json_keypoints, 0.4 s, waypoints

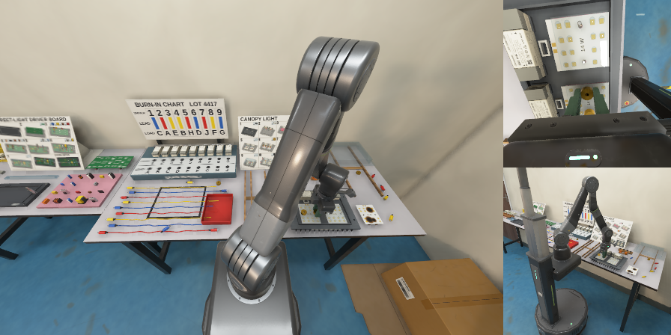R 293 -284 59, 0 0 -100, -100 1 0, 22. Base. Head 0 45. Camera -88 -2 709, 71 0 -71, 0 -100 0
{"arm": {"points": [292.9, -284.1, 179.0, 313.8, -284.4, 59.0, 271.6, -284.0, 59.1]}, "base": [0.0, 0.0, 0.000], "head": [-0.001, 0.784]}

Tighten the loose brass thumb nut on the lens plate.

{"arm": {"points": [293.0, -284.3, 178.4, 303.0, -297.2, 58.3, 282.3, -271.0, 58.4]}}
